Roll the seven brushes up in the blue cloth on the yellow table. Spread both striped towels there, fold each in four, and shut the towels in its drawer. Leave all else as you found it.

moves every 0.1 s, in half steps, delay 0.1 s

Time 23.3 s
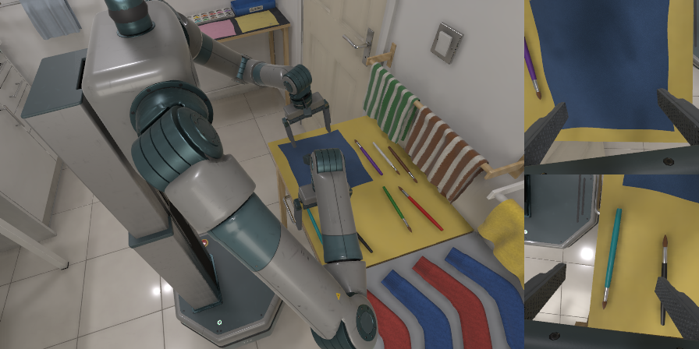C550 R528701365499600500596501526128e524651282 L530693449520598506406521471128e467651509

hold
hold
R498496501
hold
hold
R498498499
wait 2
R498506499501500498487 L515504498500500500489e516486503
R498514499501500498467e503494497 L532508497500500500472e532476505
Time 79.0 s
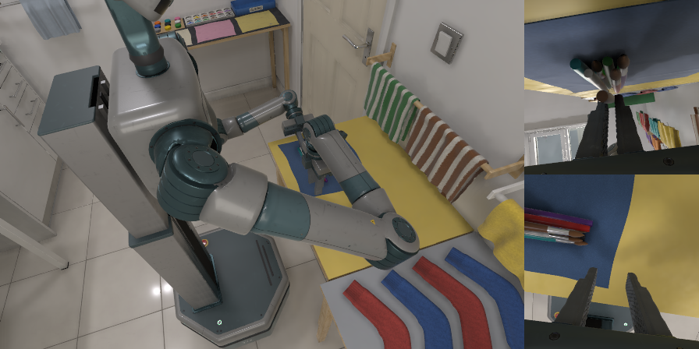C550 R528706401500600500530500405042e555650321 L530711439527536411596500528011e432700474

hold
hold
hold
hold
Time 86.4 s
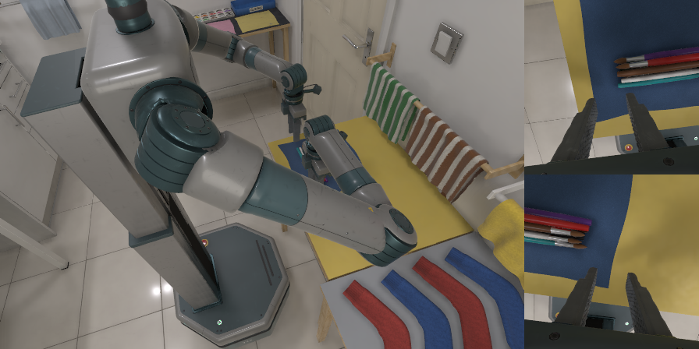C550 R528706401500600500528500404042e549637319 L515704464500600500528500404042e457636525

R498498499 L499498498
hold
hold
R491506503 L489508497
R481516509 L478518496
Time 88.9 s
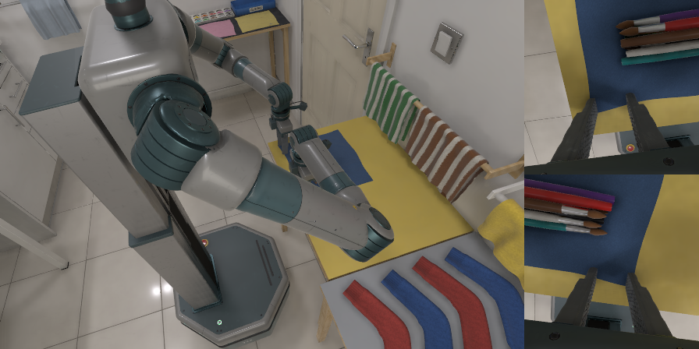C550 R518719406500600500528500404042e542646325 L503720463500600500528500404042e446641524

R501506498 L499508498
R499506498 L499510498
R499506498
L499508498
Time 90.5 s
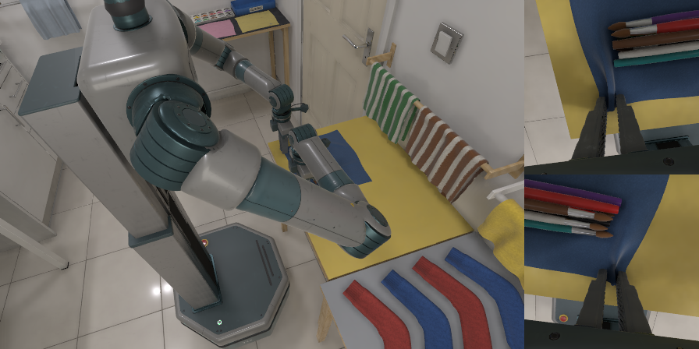C550 R518720408500600500528500404011e541647327 L504720460500600500528500404010e447643523

R496504507500500500497 L499506489500500500497
R496502505 L501506490
R496502505500500500495 L501506490
R496502505 L501506490
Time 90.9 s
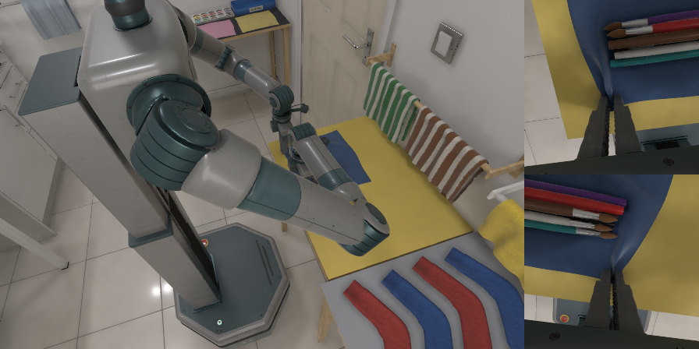C550 R517720410500600500528500404002e541647328 L504720459500600501528500404008e448643522

R496504505 L501504490
hold
hold
R498502501 L497506497
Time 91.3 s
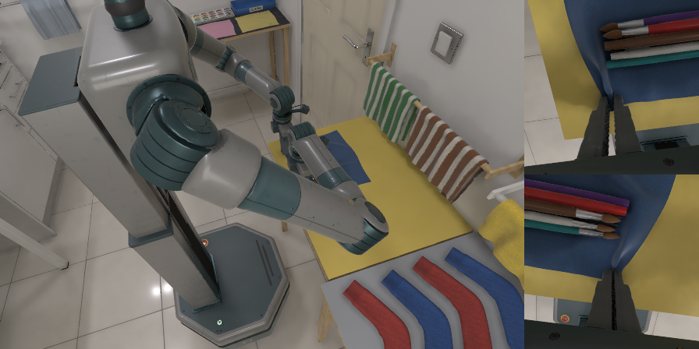C550 R517720410500600500528500404002e541647329 L504720458500600501528501404008e449644521

hold
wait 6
R500492500500510506500 L501496498496488505500
R504484499501522511500 L502486499493476510500
R508474500501534517500 L508478500492466514500
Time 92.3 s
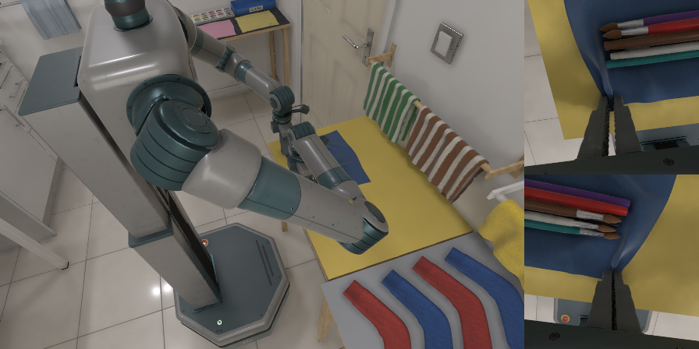C550 R517720411500600500528500404002e541647330 L504720458500600500529500404008e449644521

R512470502501538517500 L511472503491462516500
R515468500501540519500 L513470504491460516500
R518470501501540519500 L515470505491460516500
R520472502501540519500 L515472505491460516500
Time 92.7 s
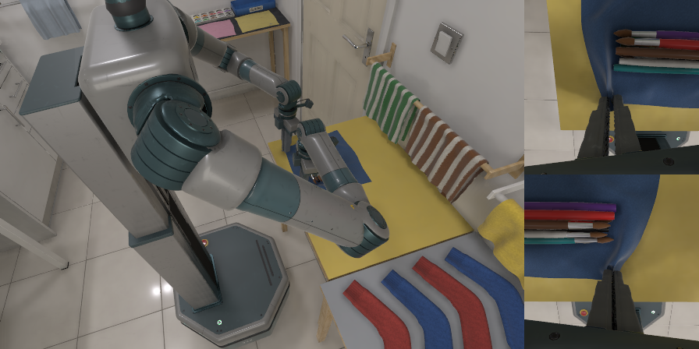C550 R519716411491600501509502400002e540647327 L506717459493600495547499412008e450644521

R522474503501540517500 L519474506490460514500
R524478503499540516500 L521476506490460514500
R526478504499540516500 L523478507489460516500
R526482504499540518500e502494486 L523480507491460516500
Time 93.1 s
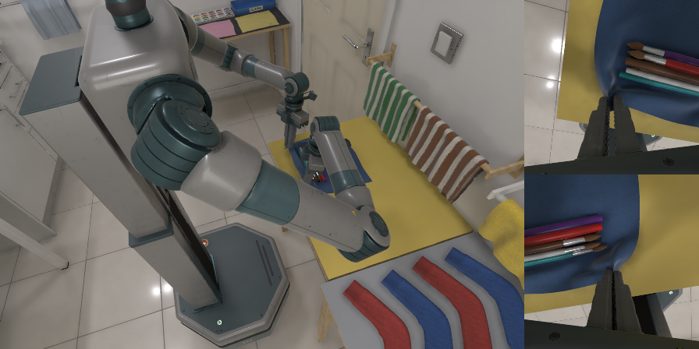C550 R522712412481598504488502401002e540647324 L509713460487598487565499424008e451643521

R528484504501540519500 L525482508491460516500
R530486505501538517500 L527486508491460516500
R530490505501536517500 L527490508492462514500
R522492504500528513500 L519494506495472511500
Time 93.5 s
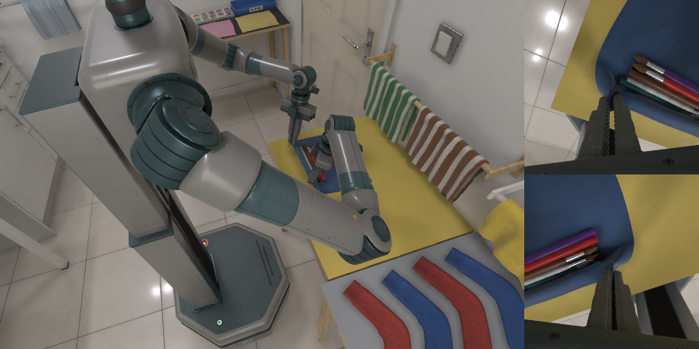C550 R527709413473596508467499406002e540647322 L513710462482596478580501440008e453643521

L510496503496484505500
hold
L500498500
hold
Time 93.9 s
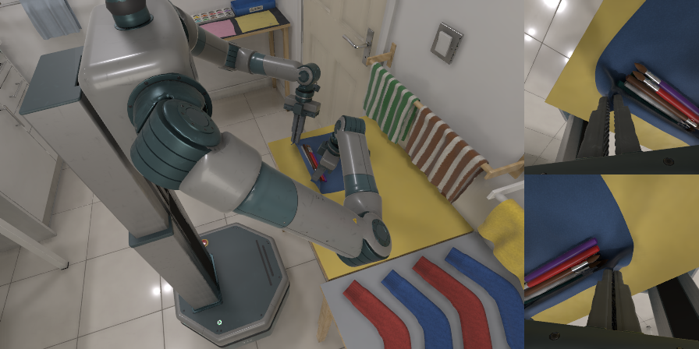C550 R530708414469594512456497410002e540647321 L516709462480594473586503450008e453643520

hold
R504500499499506502500 L504498501501494502500
R510500501498514506500 L510498503500486506500
R518502501497522510500 L517498505499478510500
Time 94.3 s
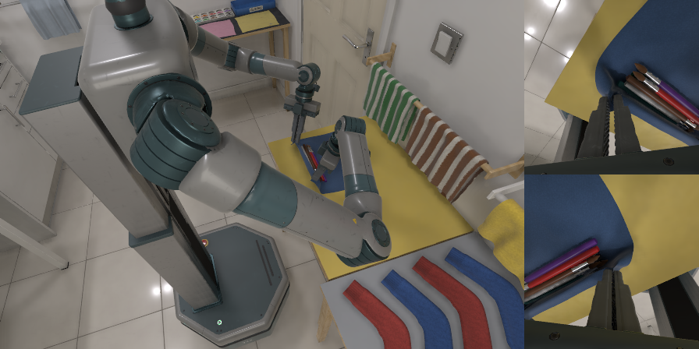C550 R530708414468594512455496411002e540647321 L516709463480594472587504451008e453643520

R522502503495530511500 L521500506498472514500
R527506502493534515500 L524502509497466516500
R530508503493538515500 L528504512497462516500
R533510502493540517500 L528506512499460518500
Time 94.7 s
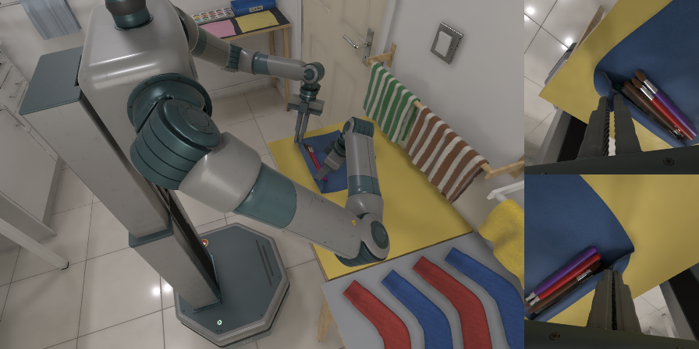C550 R534709415464592515442491419002e539648321 L519710464478592468593510464008e455644519

R533512502493542517500 L527508514499458518500
R530510503493540517500 L528508512499460518500
R529510502493538515500 L526508510497464516500
R524508503494532513500 L523506507498468512495
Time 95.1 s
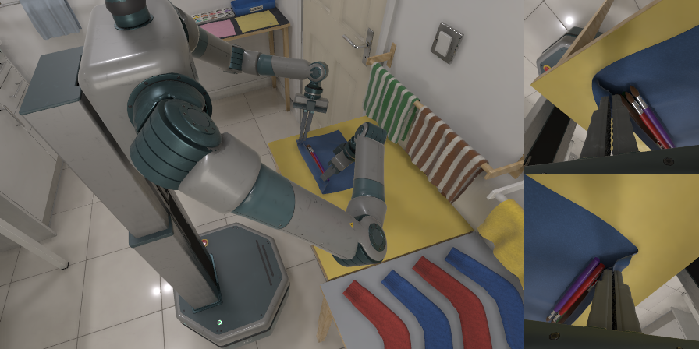C550 R539711415459589520427482434002e538649321 L524711466477589461597519485004e458645517

R518506501497528511500 L517504505499474510500
R510502501 L511502503500482506500
hold
R502500499500504500500
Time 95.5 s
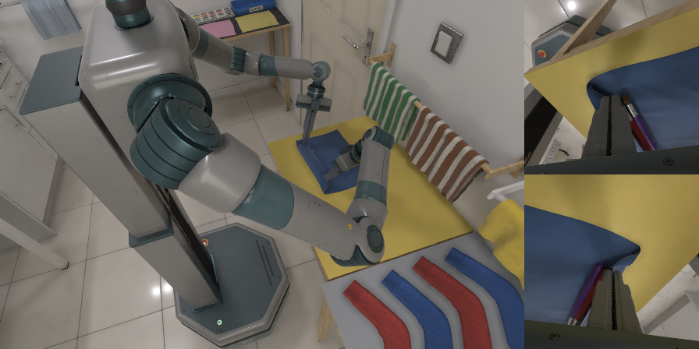C550 R542712416457587524420476445002e537650321 L527712467477587457597524498002e459645516

hold
hold
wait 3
R502498499 L500500500
R505500497 L503502503
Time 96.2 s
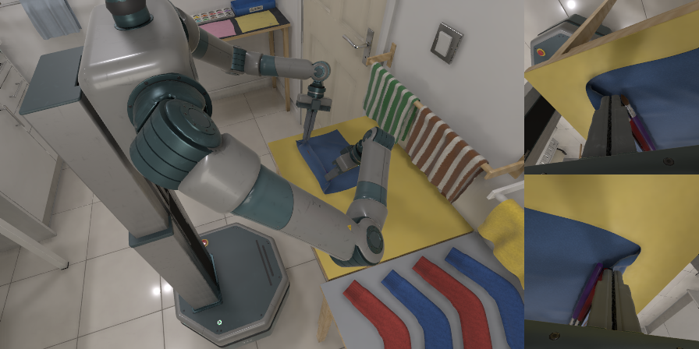C550 R542712416458587524420476446002e537650321 L527712467477587457597525499002e459646516

R509502498 L505502504
R509502498500500500520 L507502504500500500520
hold
hold
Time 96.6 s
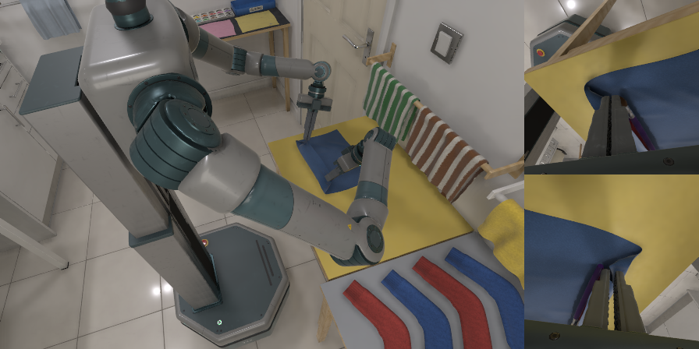C550 R543713416457587524420476446021e537650322 L528713468477587457597525499013e460645515

hold
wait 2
R499500498
hold
R501496496500500500504 L500496500500500500504
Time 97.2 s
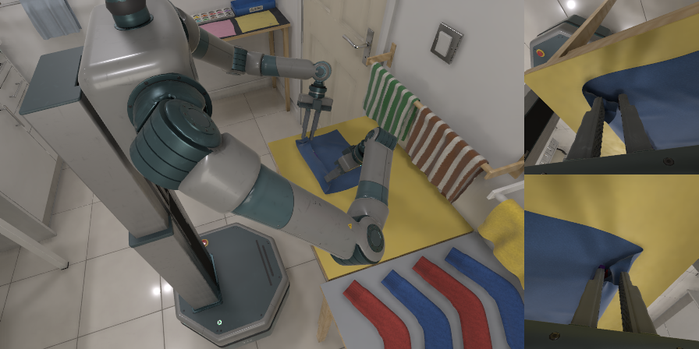C550 R544713416457587524420476446022e538650322 L528713468477587457597525499022e460645515

R511484493 L508484509
R524472489500500500504 L515472519500500500505
R535462488 L525462528
R539462487 L526460531
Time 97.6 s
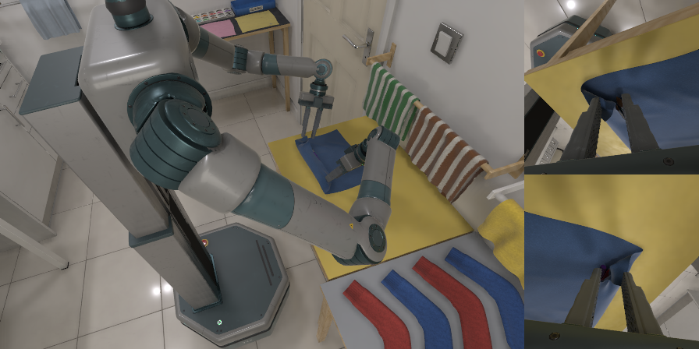C550 R546711415458587524420476446030e538649322 L529711470477587457597525499030e461645516

R532470491 L522470523
hold
hold
hold
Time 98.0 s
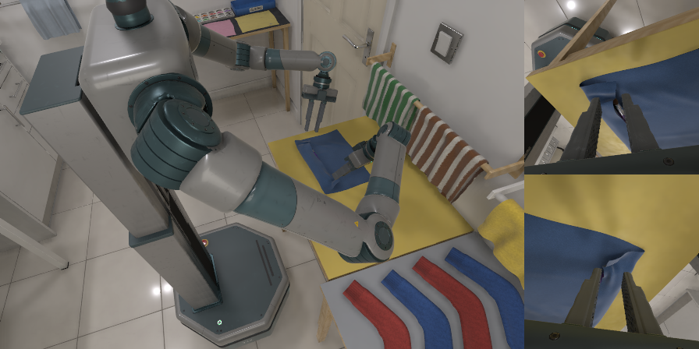C550 R551707414457587524420476446030e541646321 L533707474477587457597525499030e464642517

L498496499
hold
R501498498501498498505 L500498500501502498505
R510496501500486494500 L510498501504514495500
R522496504502472488500 L522496504505528489500
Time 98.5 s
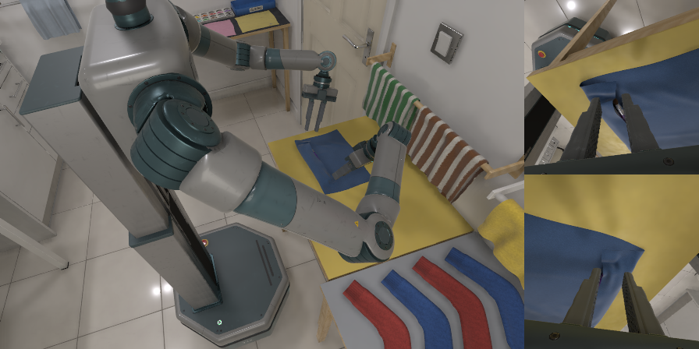C550 R551707414457587524420476446035e541646321 L533706474477587457597525499036e464642517

R533496510503460484500 L534496506507540485500
R537498509502454480500 L538496505508546481500
R539498510502452480500e530464547 L541498504508548481500
R539498510503452478504e528464546 L538500505510548482504e548480487
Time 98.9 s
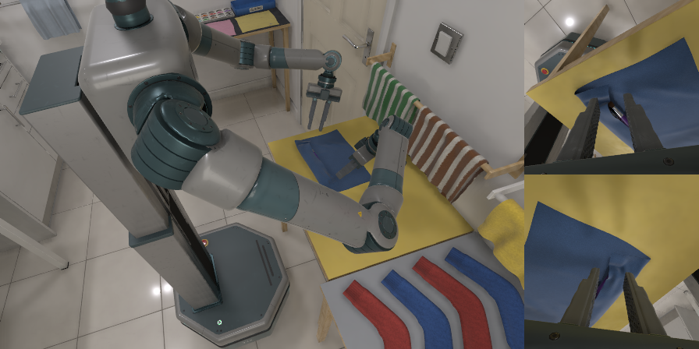C550 R555706415460590518429482432035e544643327 L537706475476590463597518483035e469640515

R539500510502452480500e524466545 L538500505510548482500
R539502510502452480500e520470544 L539502503510548480500
R537504509502452480500e516472543 L539504503508548480500
R537506509503452478503 L539506503508548480503
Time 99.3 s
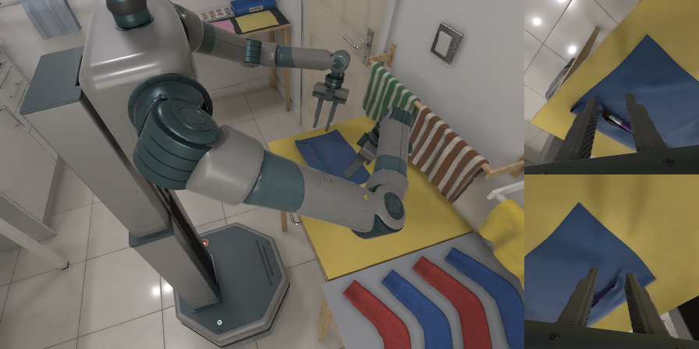C550 R561707417467594509447490416039e548638333 L543707476477594474590511459039e476637514

R537508509504452478500 L539506503508548481500
R536508511504452478500 L539506503510548482500
R537510509502452480500 L537510503510548482500
R537512509502452480500 L537512503510548480500
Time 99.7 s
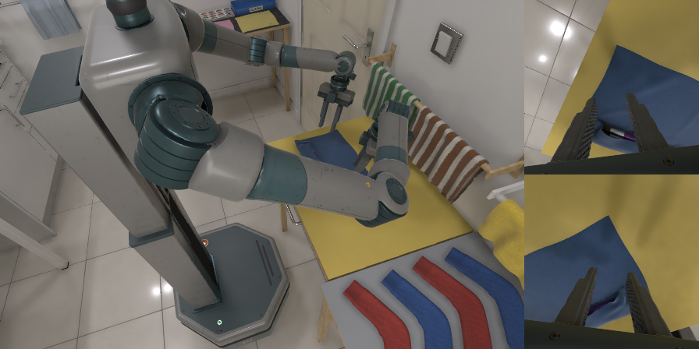C550 R567708419476597504470496405042e550634338 L550708477481597483577504437042e480635512

R537512509502452480500 L537514503508550480500
R534516510502452480500 L535514502508550480500
R533518508504452478500 L533518502508548481500
R531520509504452478500 L533520502510548482500
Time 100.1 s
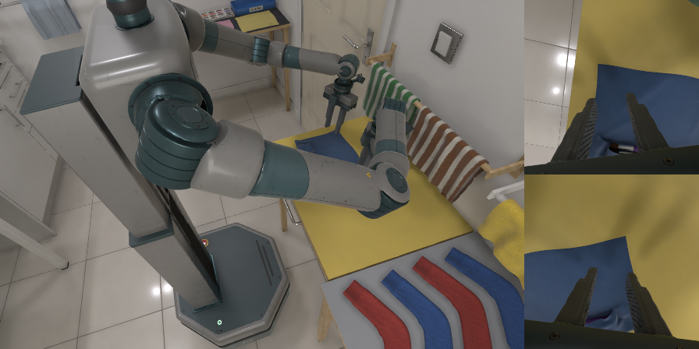C550 R573710421486599500495499400042e551632342 L555711477488599492558500419042e483635510

R529524507504452480500 L529524502510546482500
R525526506501456482500 L527526502508544481500
R522530504502468486500 L522530503506532487500
R517530505 L516530503
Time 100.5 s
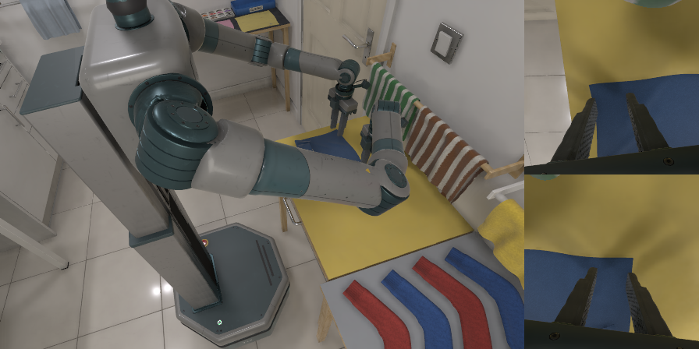C550 R578715422497600499524500403042e551631344 L561715478498600499533500406042e484635509

R510524503 L510522501
L504514499501502498500
hold
R499500498
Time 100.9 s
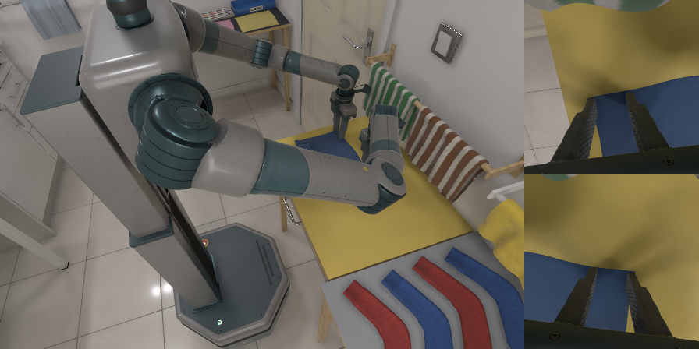C550 R580719423500600500529500404042e550632345 L563719478499600500528500404042e484636508

hold
hold
hold
R499500498 L499502498
R499502498 L499506498
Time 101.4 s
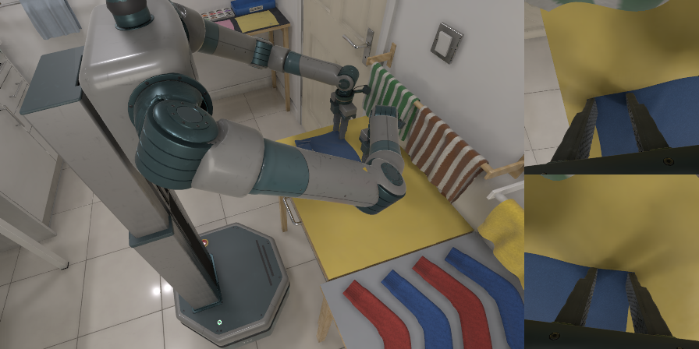C550 R580719423500600500529500404042e550632345 L563719478500600500528500404042e484636508

R499504498 L499508498
R498506499 L498510499
R498506499 L498510499
R498506499 L498512499
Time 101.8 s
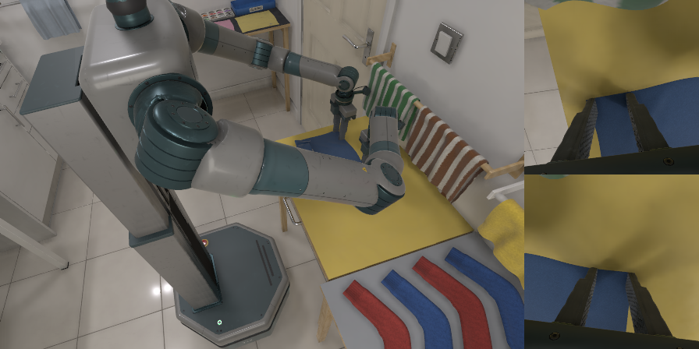C550 R580720423500600500529500404042e550633345 L563720478500600500529500404042e484636508

R499508498
R499506498 L498510499
L498508499
R498504499500500500494 L499506498500500500494
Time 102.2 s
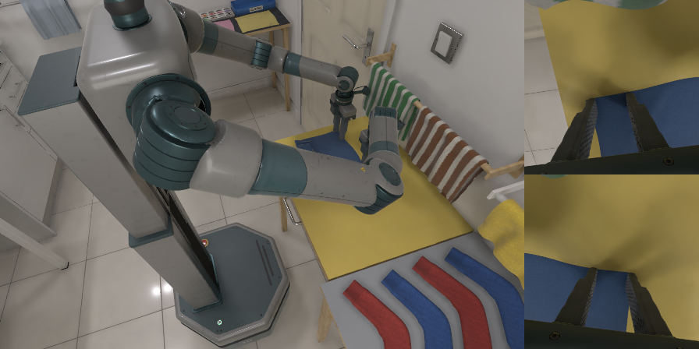C550 R580720423500600500529500404042e550633346 L563720478500600500529500404042e484636507

R498504501 L499506496
R497504503500500500490 L499506496500500500494
R496504505 L500506494
R496504505500500500493 L498506493500500500495
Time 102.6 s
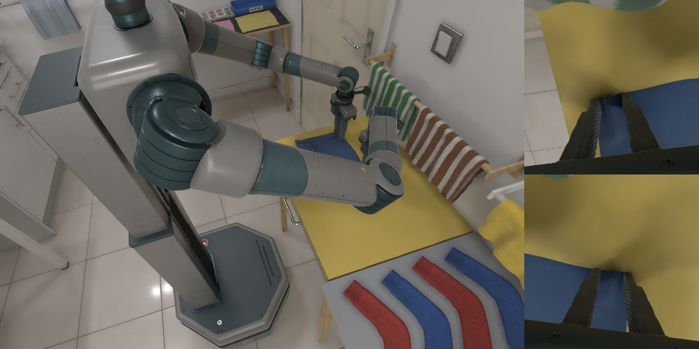C550 R580720423500600500529500404032e550633346 L563720478500600500529500404031e485637507

R494504505 L498506491
R494504505500500500495 L498506491500500500494
R494504505 L498506491
R496504505500500500495 L498506491500500500495
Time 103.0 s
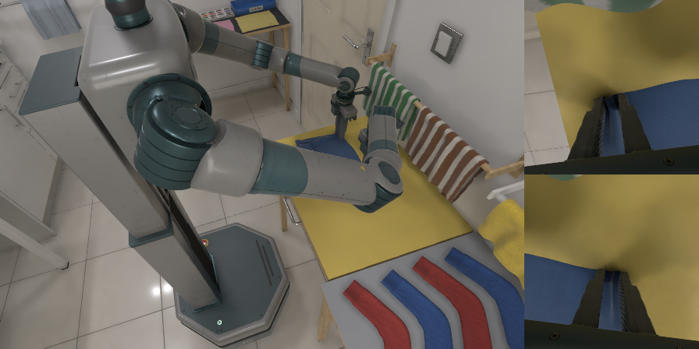C550 R580720424500600500529500404020e549633347 L564720477500600500529500404020e485637507

R496504507 L498506491
R496504505500500500495 L498506491500500500495
R496502507 L499506489
R496504505500502500497 L498506491499500502497
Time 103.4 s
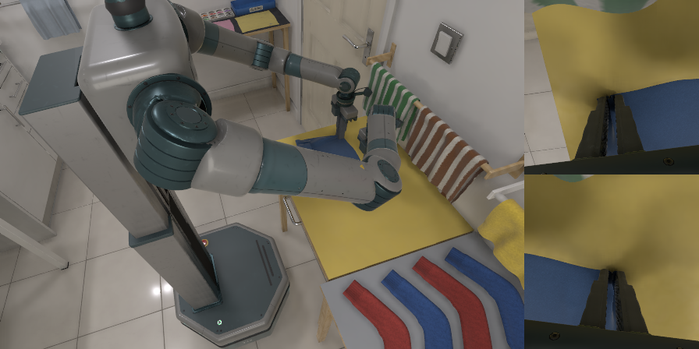C550 R580720425500600500529500404011e549633348 L564720476501600500529500404011e485637506

R496504505 L499506489
R496504505500500500495 L499506489
R494504505 L499506489500500500500
R494504505 L498506491
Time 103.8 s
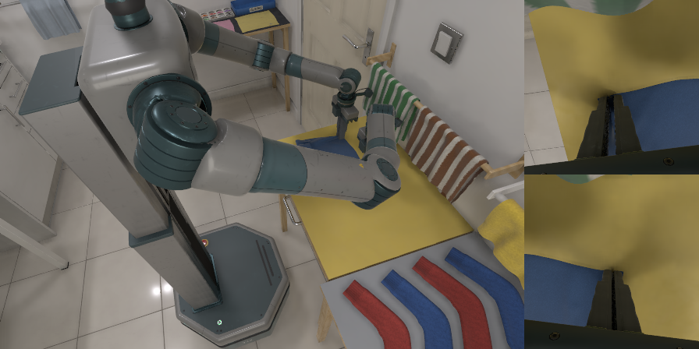C550 R579720426500600500528500404002e549633349 L564720475500600500529500404009e486637505

hold
hold
L497508495
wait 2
R492478498502492501500 L493484494498506499500
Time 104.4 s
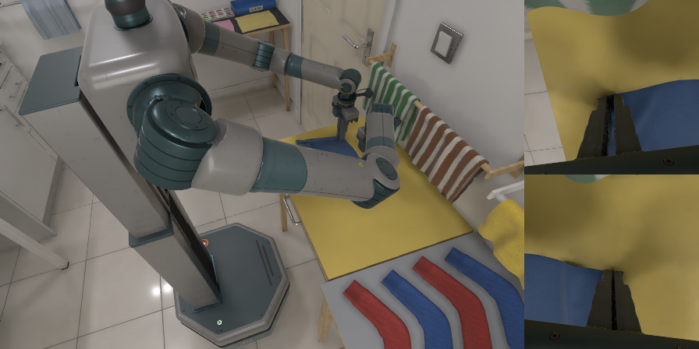C550 R579720427501600500529500404002e549633350 L564720474500600500529500404009e486637505

R487450496502486501500 L487460494498514499500
R479426494502478501500 L481438492498518499500
R470414489504476501500 L475424492498522499500
R460418488504474501500 L467424490496522499500
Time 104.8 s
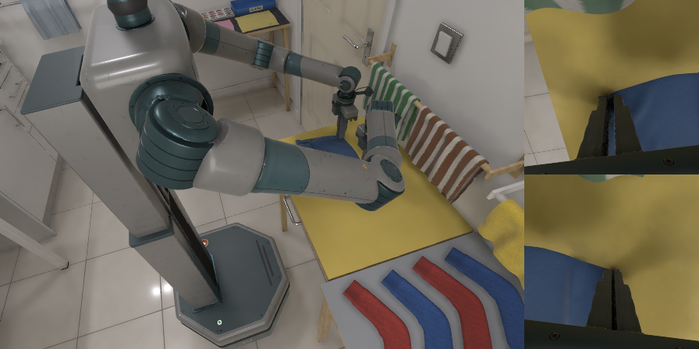C550 R578715427501600501534501406002e550632346 L563716474500600500524499403008e485636507

R453422484504474501500 L462428488496522499500
R446428484503474503500 L456434487496522499500
R441434480501474502500e517478465 L452438486496522499500
R435440480503474503500e514480467 L446442484496524499500
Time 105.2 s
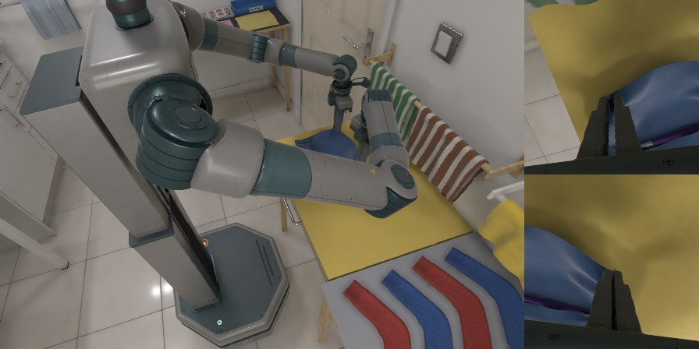C550 R571702425500600503547503412002e553628340 L558705472502600498512498401009e482632513

R430446477502474501500 L443446483498522499500
R423454477504474501500 L437450481498522499500
R420462474504474501500 L433456480498522501500
R418472475503474503500 L431462479496524501500
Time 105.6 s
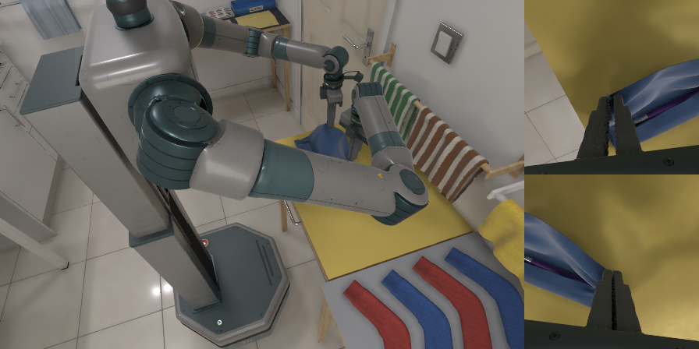C550 R561694422500600505559504419002e555626334 L550696470502600496500496400009e477630519

R420480476503476503500 L429470479496524501500
R439488482501482502500 L427478478496522499500
L427484478496522499500
L446490484e478492518
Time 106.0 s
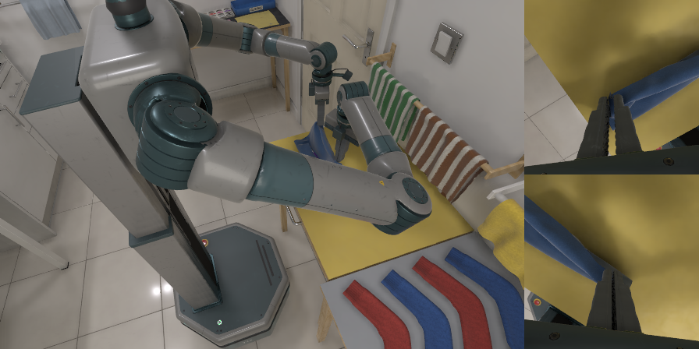C550 R549690418498600507569506427002e555626329 L539691467502600494487494401009e471628524

R495498496500498500500 L467494490
hold
L495498496
hold
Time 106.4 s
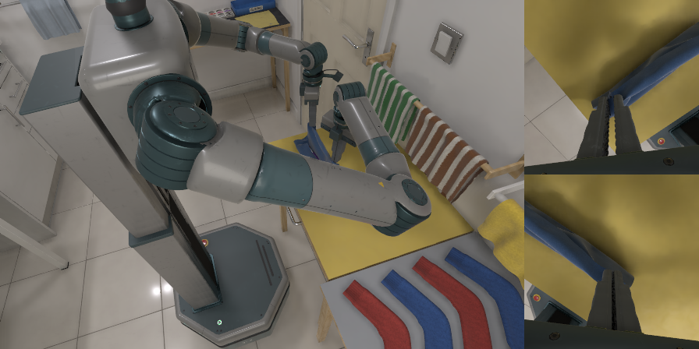C550 R547690418498600506570506429002e555627329 L533690465502600493481494402009e468627526

hold
hold
hold
hold
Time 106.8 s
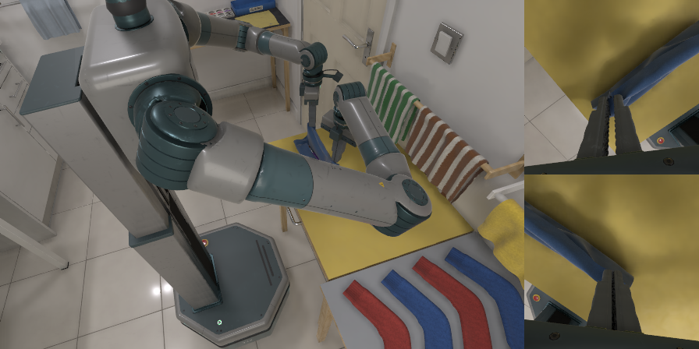C550 R547690418498600506570506429002e555627329 L533690465502600493481493402009e468627526

hold
L499498498
hold
hold
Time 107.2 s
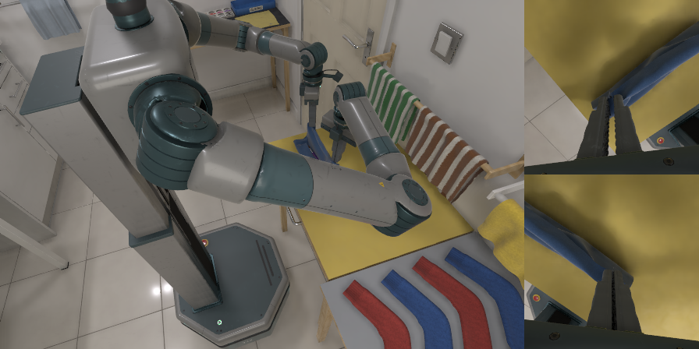C550 R548690418498600506570506429002e555627329 L533690465502600493481493402009e468627526

hold
L499498498
hold
R497498497 L497498497500502500500
